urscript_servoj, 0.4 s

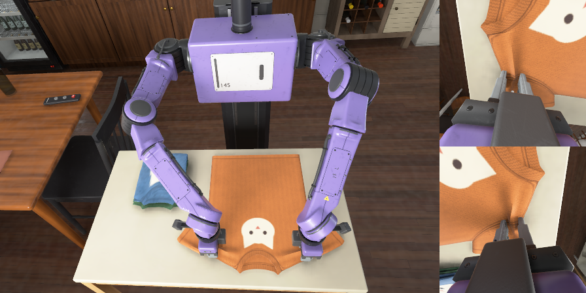R joints 91 13 65 60 -53 -81 -23, 602 -90 14, 0 0 -100, 100 1 0, 24. L joints 111 7 21 68 -15 -57 -52, 600 185 14, 0 0 -100, -100 -1 0, 27. Torso joints 691. Base. Camera 931 35 894, -64 -12 -76, -7 99 -9
servoj([1.5824, 0.2351, 1.1275, 1.0533, -0.9276, -1.4152, -0.4068]) # right
rq_move(189) # right
servoj([1.9369, 0.1261, 0.3666, 1.1912, -0.2605, -0.9934, -0.9056]) # left
rq_move(181) # left
set_torso([0.691])
set_base([0.000, 0.000, 0.0000])

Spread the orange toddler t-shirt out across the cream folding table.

servoj([1.5761, 0.2314, 1.1267, 1.0426, -0.9288, -1.4113, -0.4144]) # right
rq_move(190) # right
servoj([1.9282, 0.1257, 0.3661, 1.1829, -0.2608, -0.9915, -0.9077]) # left
rq_move(196) # left
set_base([0.000, 0.000, -0.0005])
